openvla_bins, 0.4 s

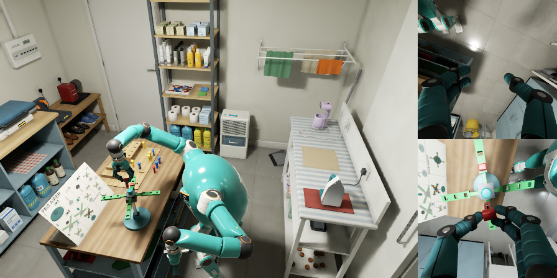R -455 221 1440, 2 79 61, 100 -3 0, 15, tips 0 -15 145, 12 20 146, -12 14 145. L -146 579 1190, 1 82 57, 13 56 -81, 59, tips 0 39 145, 12 -37 146, -12 -37 146. Base. Camera 2201, -2 -81 -58

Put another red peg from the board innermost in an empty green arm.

133 181 122 129 113 118 0 128 130 127 128 127 128 128 127 128 128 128 128 128 128 128 121 128 128 128 128 128 128 128 128 128 128 128 128
